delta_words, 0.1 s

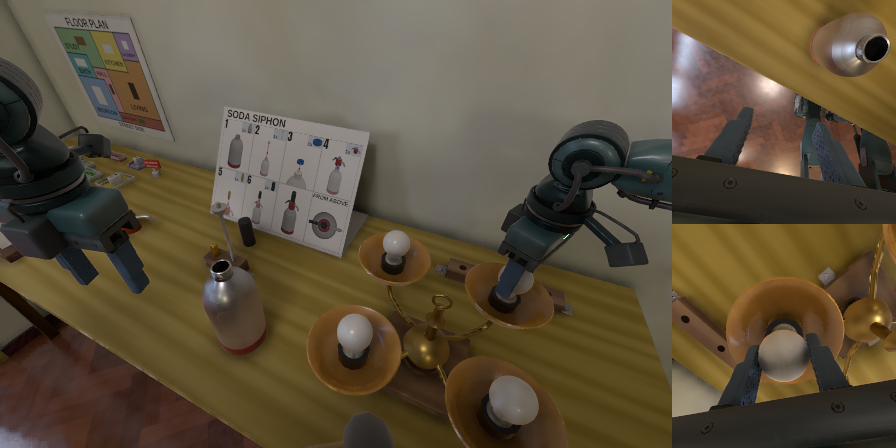R 274 356 302, 0 100 1, -81 1 -59, 45. L -274 281 242, 0 100 0, 98 0 -18, 62. Base. Camera 528, 0 63 77, 100 0 0

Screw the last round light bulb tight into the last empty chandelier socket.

R cw 26 close 2 L right 0 B500500500
